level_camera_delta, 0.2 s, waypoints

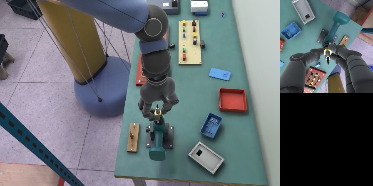R -9 731 451, -1 100 1, -95 0 -30, 12, tips 0 -17 176, 15 15 178, -15 19 178. Base. Camera 1712, -8 80 59, 99 10 0

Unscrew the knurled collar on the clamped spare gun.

R499500502500452500488t500512495i500491497m500490496 B500500500
